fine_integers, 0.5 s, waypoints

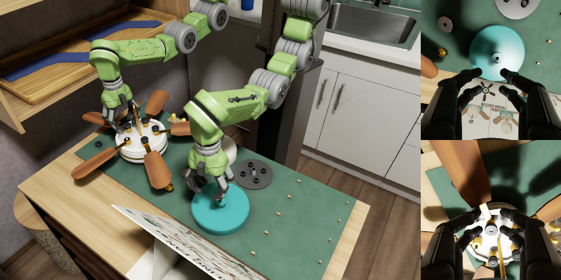R 590 -74 109, 0 0 -100, -99 -12 0, 32, tips 18 -24 146, 18 24 147, -18 24 146, -18 -24 147. L 535 348 139, 0 0 -100, -50 87 0, 31, tips 19 23 146, 18 -24 147, -18 -23 146, -18 24 147. Base. Camera 812 760 786, -41 -59 -69, -81 59 -3
58987,-7400,10898,23466,-20828,-17,3240,1845,-2429,14643,1842,2411,14688,-1842,2403,14648,-1842,-2410,14672,53522,34835,13875,-8130,30327,31,3093,1878,2339,14621,1842,-2354,14696,-1842,-2311,14602,-1842,2383,14697,0,0,0

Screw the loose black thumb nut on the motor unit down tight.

60477,-6171,10922,31111,-4310,-4,2368,1845,-1930,14643,1842,1811,14688,-1842,1903,14648,-1842,-1910,14672,53504,34832,13894,-8128,30324,42,3118,1874,2341,14624,1842,-2344,14702,-1842,-2342,14610,-1842,2358,14625,1,0,1
